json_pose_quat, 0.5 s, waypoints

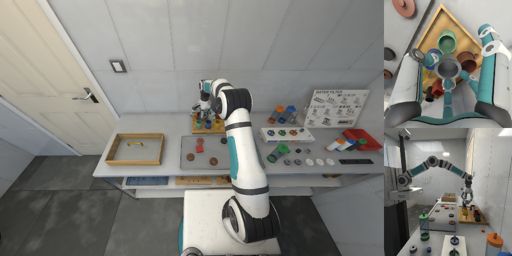R 728 90 125, -1 0 -100, 97 -25 -1, 53, tips 0 -34 146, 89 -29 145, 21 28 146, -21 28 146, -89 -29 145. Base. Camera 20 187 820, 64 -1 -77, -1 -100 0
{"arm": {"position": [0.728, 0.090, 0.125], "rotation": [0.000, -0.790, -0.614, 0.004], "gripper": 0.053, "thumb": [0.000, -0.034, 0.146], "index": [0.089, -0.029, 0.145], "middle": [0.021, 0.028, 0.146], "ring": [-0.021, 0.028, 0.146], "little": [-0.089, -0.029, 0.145]}, "base": [0.000, 0.000, 0.000]}

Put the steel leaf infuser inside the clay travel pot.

{"arm": {"position": [0.794, 0.106, 0.117], "rotation": [0.000, -0.793, -0.609, 0.001], "gripper": 0.038, "thumb": [0.000, -0.021, 0.140], "middle": [0.012, 0.018, 0.142], "ring": [-0.013, 0.018, 0.141]}}
